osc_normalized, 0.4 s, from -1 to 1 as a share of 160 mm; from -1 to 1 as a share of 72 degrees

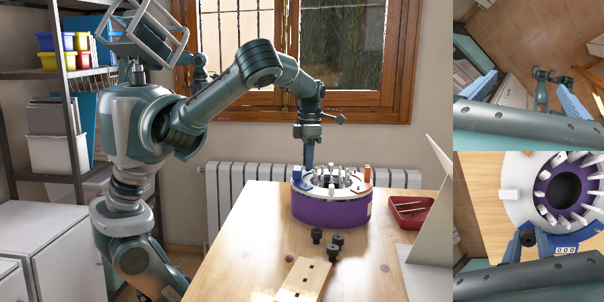R 406 -337 118, -2 0 -100, -50 -87 1, 25. L 384 324 186, 0 0 -100, 0 -100 0, 110. Base. Camera -310 -1176 465, 46 85 -27, 88 -48 -3

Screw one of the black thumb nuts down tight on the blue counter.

[-0.003, 0.000, -0.001, -0.012, -0.004, -0.653, 0.65, 0.000, 0.000, 0.000, 0.000, 0.000, 0.000, -1.00, 0.000, 0.000, 0.000]
